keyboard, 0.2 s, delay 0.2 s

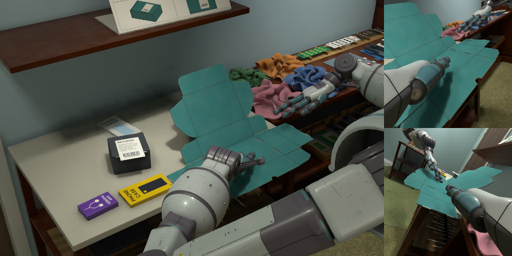R 399 928 1535, -27 94 -19, -88 -33 -35, 34, tips 72 128 92, 37 175 123, 6 189 126. L 150 949 1189, 33 94 10, 9 7 -99, 34, tips 72 -128 92, 38 -173 124, 8 -192 123. Base. Camera 1732, -1 52 85, 100 2 0

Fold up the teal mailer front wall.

R> d13 f5 s23 e1 j1 L> d10 r16 w4 k6 q5 l3 x13 middle 0 2 1
